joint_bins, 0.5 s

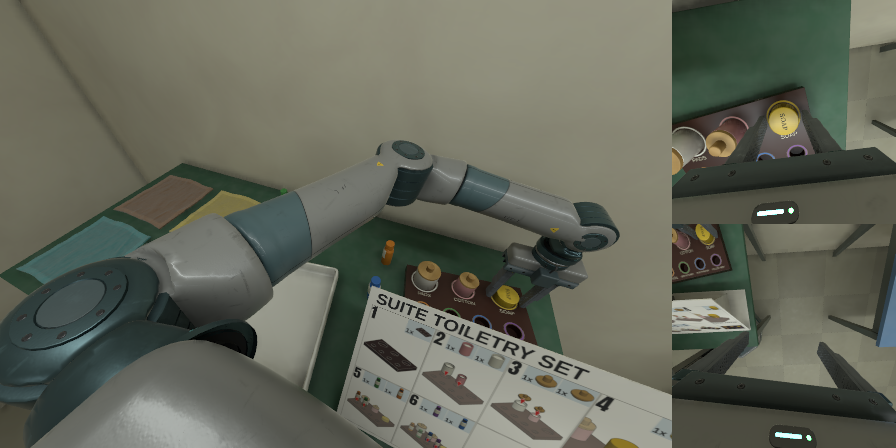R joints 20 129 -9 121 129 -83 18, 342 -497 373, 0 0 -100, 0 -100 0, 128. L joints 86 -6 -99 70 -91 81 -92, 603 -156 41, 0 0 -100, 21 -98 0, 66. Torso joints 676. Base. Head 34 46. Camera 121 42 603, 57 40 -72, 57 -82 0

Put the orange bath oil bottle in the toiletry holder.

128 128 128 128 128 128 128 255 137 129 134 132 134 135 129 131 128 128 128 128 128 128
